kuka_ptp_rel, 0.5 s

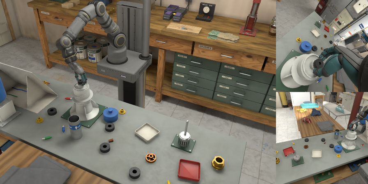R joints 27 25 24 91 24 62 -89, 503 25 230, -3 -9 -100, 30 95 -9, 38, tips 13 14 104, 20 64 105, 5 65 105. Torso joints 575. Base. Camera 1407 796 1014, -73 -34 -60, -44 90 2

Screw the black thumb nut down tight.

PTP_REL {A1 -9.51, A2 18.65, A3 5.04, A4 -28.16, A5 -20.86, A6 33.53, A7 -36.68}
GRIP(38.5)
